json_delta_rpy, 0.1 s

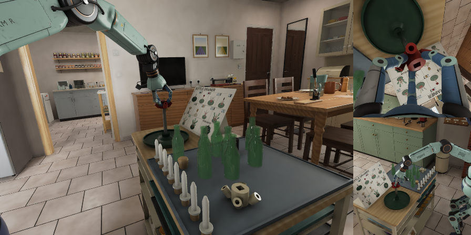R 648 341 219, 36 19 -91, 82 41 41, 37, tips 0 -19 145, 27 15 146, -27 15 146. Base. Camera 166 -415 344, 59 78 -23, 79 -61 -6

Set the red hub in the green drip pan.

{"arm": {"position": {"x": -0.1, "y": 0.0, "z": -2.1}, "grip": 0.16}}
